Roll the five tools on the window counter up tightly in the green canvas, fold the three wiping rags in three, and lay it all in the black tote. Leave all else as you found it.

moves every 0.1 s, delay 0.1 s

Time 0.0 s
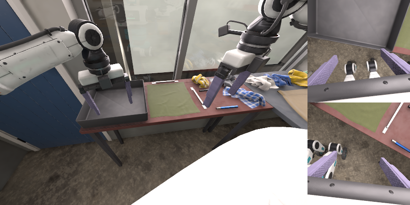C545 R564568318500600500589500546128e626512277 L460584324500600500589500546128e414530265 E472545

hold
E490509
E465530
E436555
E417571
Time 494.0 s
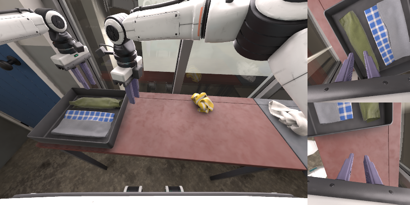C548 R480587329500600500537500593030e544509295 L420587353500600500463500407029e391518280 E500549

R499500500 L499500499 B500500476
L498500499 B500500491
R498500499
hold
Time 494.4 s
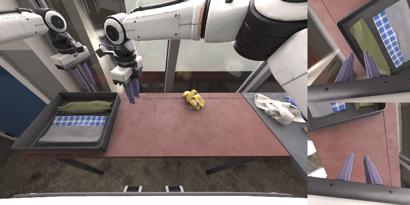C548 R480587329500600500537500593030e546509294 L419587353500600500463500407029e392518283 E500549

hold
hold
R517500500502505500500 L507497495499498495500
R533500501503510501504 L514494490498497490500
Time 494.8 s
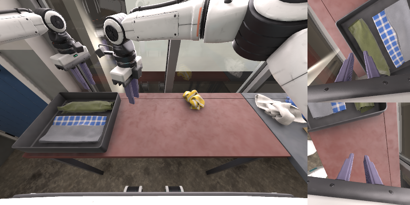C548 R480587328500600500538500592030e546509294 L420587352501600500463500407029e392518282 E500549

R540500502503512501500e540485498 L517493488498496488500
R539501501503512501500 L518493488498496487500
R537501501503512501500 L516494488497496487500
R536501501503512501503 L516493489497496487500
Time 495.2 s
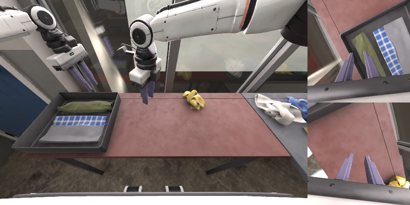C548 R497587329499600506554496584034e562503294 L427584347519598497469504405029e388519279 E500549

R536501502503513500500e530489491 L517493489497496488500
R535501502503513500500e527489490 L517493488498496488500
R534501502504512500500e527492489 L517494488498496487500
R534502502504512501504e527494489 L517493489498496487500
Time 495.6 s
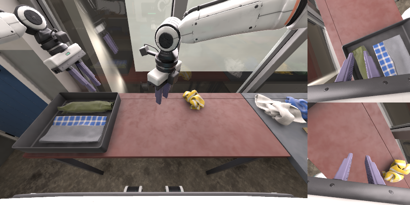C548 R513588330499599512569492572038e576499290 L434581342537593496476505403029e384522275 E500549

R533502502503512501500 L516493489497497488500
R532503502502512502500 L516493489497496488500
R532504502502511502500 L517494488498496487500
R531505502502511502500 L517493488498496487500
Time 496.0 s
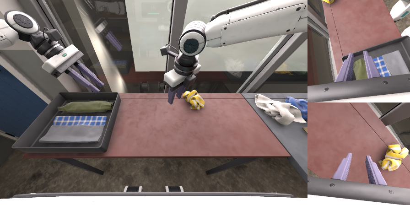C548 R528589330499599516582491557042e588498285 L442578337554584495483505402029e379525271 E500549

R531506502502512502500 L516493488497496488500
R530507503502512502508e525509490 L516494489497496488500
R529508503503512502500e525511490 L517493489498496487500e492505488
R528509503503512502500e526515490 L517493489498496487500
